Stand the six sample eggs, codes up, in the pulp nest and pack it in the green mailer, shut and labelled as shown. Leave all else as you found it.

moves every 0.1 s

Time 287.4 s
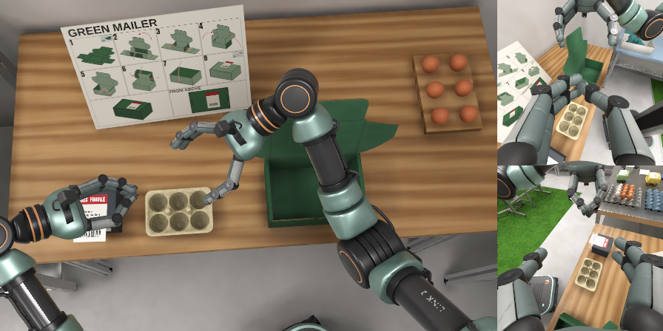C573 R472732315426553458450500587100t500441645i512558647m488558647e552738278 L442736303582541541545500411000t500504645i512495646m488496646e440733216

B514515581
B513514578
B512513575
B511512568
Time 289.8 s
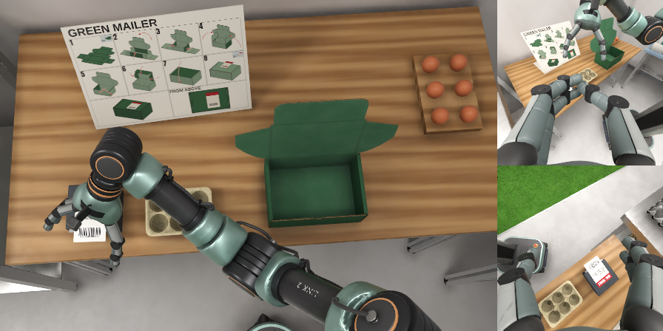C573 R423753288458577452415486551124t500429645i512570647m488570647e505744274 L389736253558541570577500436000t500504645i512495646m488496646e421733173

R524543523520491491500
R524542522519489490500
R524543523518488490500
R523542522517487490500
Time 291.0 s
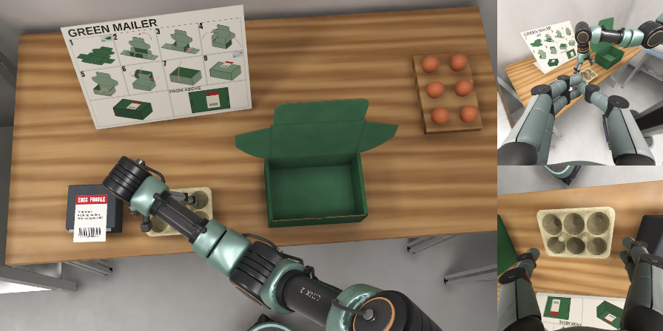C573 R452806317516599501402516493124t500429645i512570647m488570647e509748270 L389736253558541570577500436000t500504645i512495646m488496646e421733173

hold
hold
hold
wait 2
R502498499
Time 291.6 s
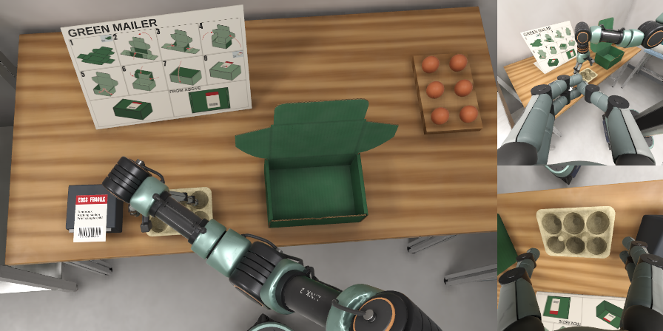C573 R452806316515599501401516493124t500429645i512570647m488570647e508748270 L389736253558541570577500436000t500504645i512495646m488496646e421733173

hold
hold
hold
R501510500
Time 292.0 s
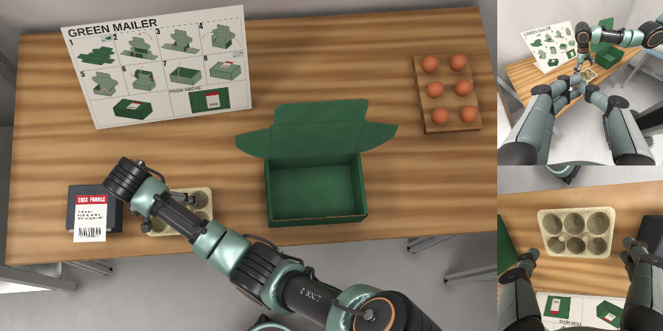C573 R452806316515599501401515493124t500429645i512570647m488570647e509748270 L389736253558541570577500436000t500504645i512495646m488496646e421733173

R501521499
R502527499
R501525499
R501525499
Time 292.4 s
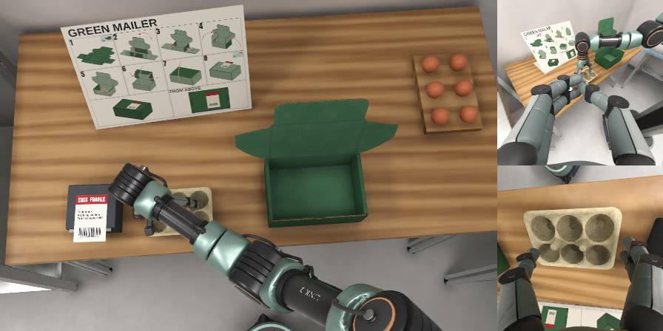C573 R452817316516599501401516493124t500429645i512570647m488570647e508747270 L389736253558541570577500436000t500504645i512495646m488496646e421733173

R501521499
R501513499
hold
hold
Rt500506500i500496500m500496500
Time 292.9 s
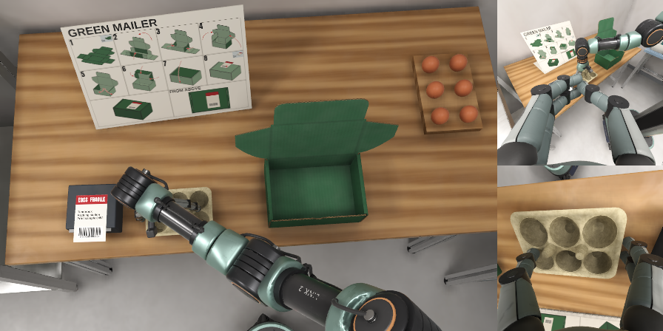C573 R452822316515599501401516493124t500429645i512570647m488570647e507746271 L389736253558541570577500436000t500504645i512495646m488496646e421733173

Rt500512500i500488500m500488500
Rt500505501i500497501m500497501
Rt500509502i500495502m500495502
Rt500516504i500490503m500490503
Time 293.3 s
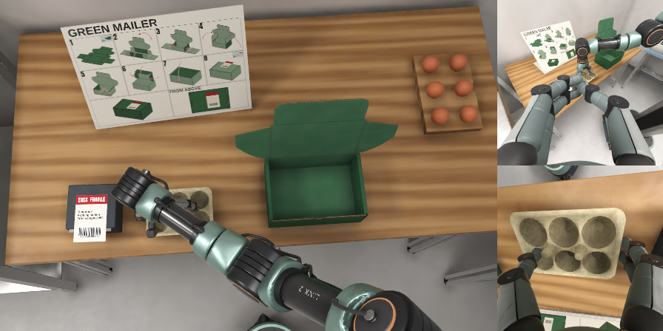C573 R452822316515599501401515493114t500435646i512566647m488565647e507746271 L389736253558541570577500436000t500504645i512495646m488496646e421733173

Rt500517503i500487503m500487503
R501498500t500517502i500487502m500486502
R501492500i500487502
R501484500
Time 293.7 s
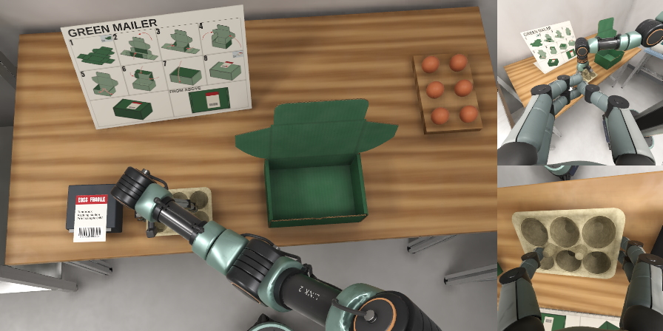C573 R452821316516599501401516493109t500437647i512564648m488563648e507747271 L389736253558541570577500436000t500504645i512495646m488496646e421733173

R502475500
R502469499
R501466499
R500466500501500501500
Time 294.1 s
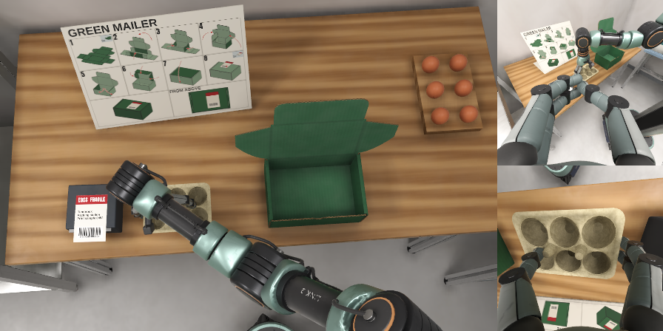C573 R452811316515599501401515493109t500437647i512563648m488563648e509748270 L389736253558541570577500436000t500504645i512495646m488496646e421733173

R497460509503499503500
R495453517506498506500
R493450522507497508500
R493450522508497508500
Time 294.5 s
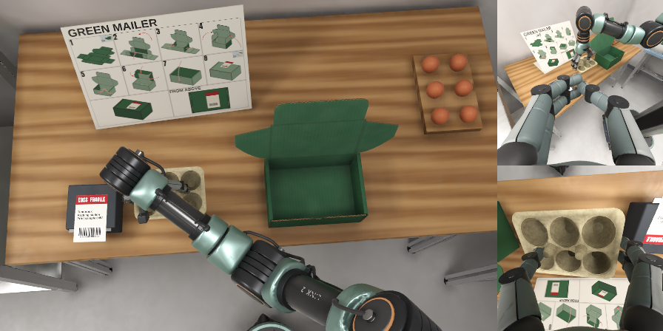C573 R450794321509599507401509492109t500437647i512563648m488563648e509748271 L389736253558541570577500436000t500504645i512495646m488496646e421733173

R492451521508497508500
R492450521508497508500
R492450522508496508500
R492450522508497508500
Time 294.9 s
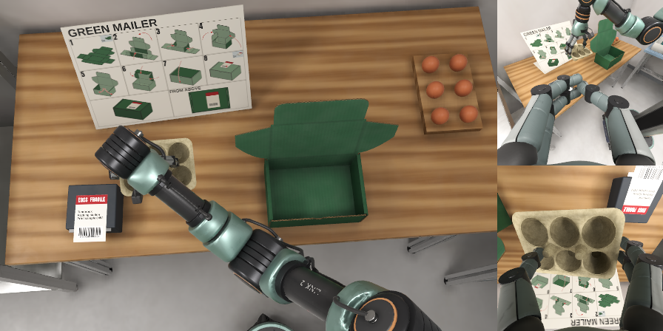C573 R445772331495598519401498487109t500437647i512563648m488563648e508745276 L389736253558541570577500436000t500504645i512495646m488496646e421733173

R493450522509497507500
R493450521509497507500
R492450521509497507500
R493453520509497507500
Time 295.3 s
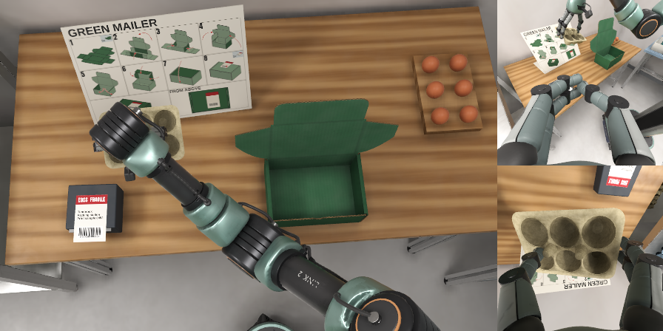C573 R442754340486594530402490482109t500437647i512563648m488563648e505739282 L389736253558541570577500436000t500504645i512495646m488496646e421733173

R496471513
R499488505502499502500
hold
hold
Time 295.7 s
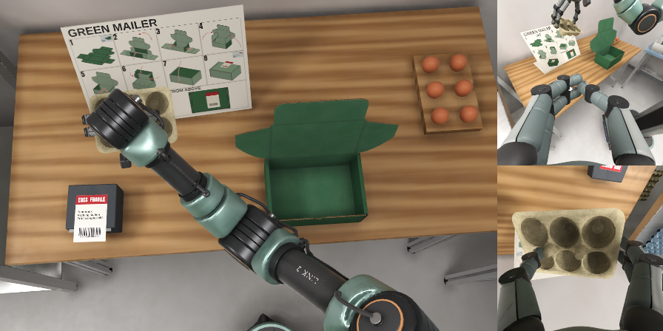C573 R440744344480592535403487479109t500437647i512563648m488563648e504736285 L389736253558541570577500436000t500504645i512495646m488496646e421733173

hold
hold
B500497499
B499490495
R502499500 B497479490
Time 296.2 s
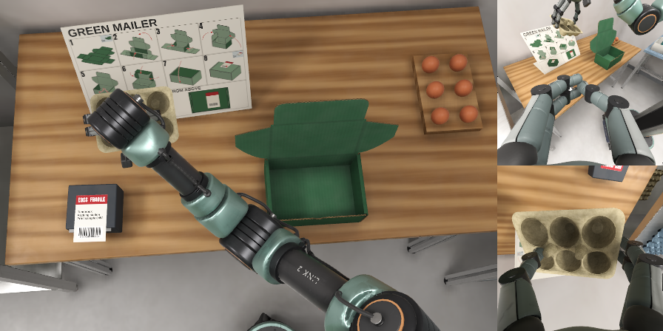C573 R441744345480591535403487480109t500437647i512563648m488563648e506736286 L389736254559540570577500436000t500504645i512495646m488496646e422733174

B495468484
B494457480
B493448475
B492440471
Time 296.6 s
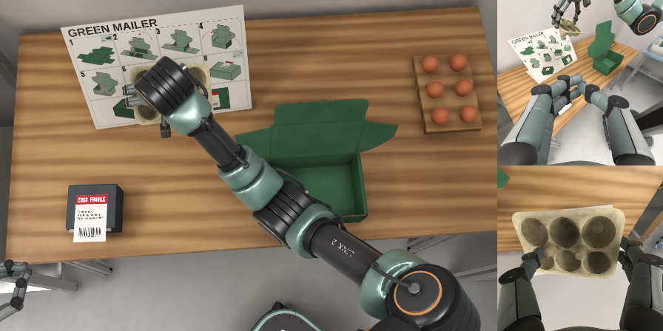C573 R462744362482591536402487485109t500437647i512563648m488563648e523736299 L406736274563540567573500432000t500504645i512495646m488496646e434733192

B491436469
B490432467
B489433467
B489433467
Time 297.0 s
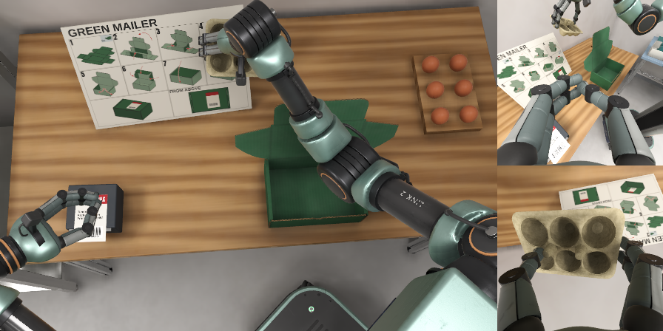C573 R499744388486592538401487495109t500437647i512563648m488563648e554736318 L435736305568541560566500425000t500504645i512495646m488496646e454733220

B490434468
B491439470
B492444472
B493453477
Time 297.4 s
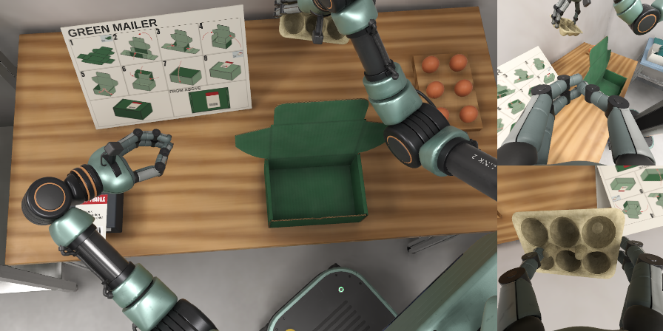C573 R537744408489592539401486503109t500437647i512563648m488563648e584736334 L465736332573541554559500419000t500504645i512495646m488496646e477733245

B495461481
B496472486
B498482491
hold
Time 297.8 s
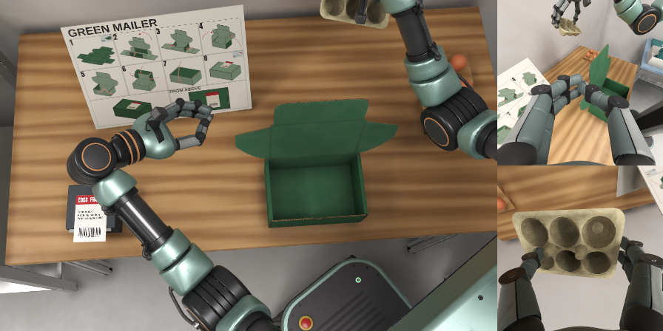C573 R556744417490592539401486508109t500437647i512563648m488563648e600736341 L481736344576541551556500417000t500504645i512495646m488496646e488733257

hold
hold
hold
hold
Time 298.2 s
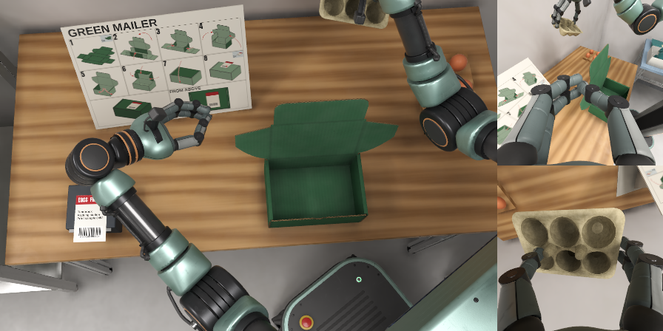C573 R555744416491591539401487508109t500437647i512563648m488563648e600736341 L480736343576540551556500417000t500504645i512495646m488496646e489733257

hold
R511518491497499498500
R517537482494498495500
R521547476492497494500
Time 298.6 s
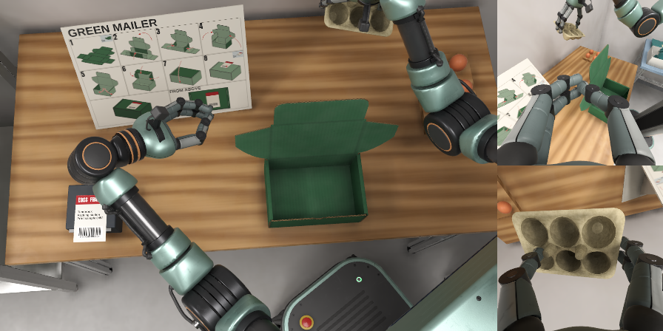C573 R559751413493593535401490507109t500437647i512563648m488563648e603740338 L481736344576541551556500417000t500504645i512495646m488496646e489733257

R520545477493497494500
R521546477493497494500
R521547477492497494500
R521545478492497494500
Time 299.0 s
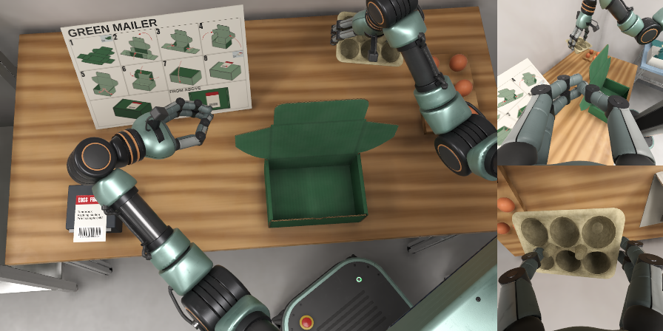C573 R566768405499596527400498503109t500437647i512563648m488563648e611749331 L481736344576541551556500417000t500504645i512495646m488496646e489733257

R520547479492498494500
R518548481492498495500
R516549483492497495500
R512552488492497495500
